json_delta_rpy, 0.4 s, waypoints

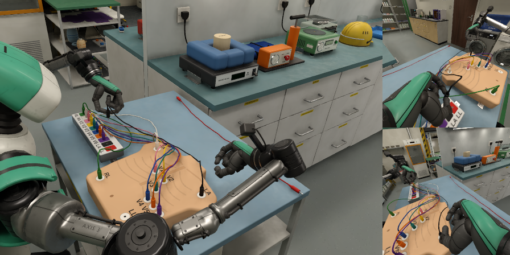R 530 -323 999, -52 45 -73, 65 76 0, 5, tips 18 33 106, 18 61 108, 6 44 74, -10 40 66, -21 39 59. L 407 84 989, -33 -49 -81, -86 50 6, 1, tips 17 -35 106, 18 -58 108, 6 -45 62, -10 -43 55, -22 -42 50. Base. Camera 94 -792 1523, 51 68 -53, 82 -57 5

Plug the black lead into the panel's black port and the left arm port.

{"right": {"position": {"x": 0.0, "y": 0.2, "z": -0.1}, "thumb": {"thumb_x": -0.1, "thumb_y": -0.2, "thumb_z": 0.0}, "index": {"index_x": -0.3, "index_y": -0.7, "index_z": -0.8}, "middle": {"middle_x": 0.0, "middle_y": -0.4, "middle_z": -0.2}, "ring": {"ring_x": -0.1, "ring_y": 0.0, "ring_z": -0.5}, "little": {"little_x": 0.2, "little_y": -0.1, "little_z": -0.5}}, "left": {"position": {"x": -22.6, "y": -1.3, "z": -52.4}, "rotation": {"roll": -9.0, "pitch": 1.5, "yaw": -4.4}, "grip": 0.00, "thumb": {"thumb_x": 1.5, "thumb_y": -9.0, "thumb_z": -5.0}, "index": {"index_x": 1.5, "index_y": 9.0, "index_z": -5.0}, "middle": {"middle_x": 0.0, "middle_y": 0.8, "middle_z": 0.6}, "ring": {"ring_x": -0.2, "ring_y": 0.1, "ring_z": 0.1}, "little": {"little_x": 0.5, "little_y": 0.0, "little_z": 0.4}}, "base": {"forward": -0.1, "left": 0.0, "turn_left": 0.0}}
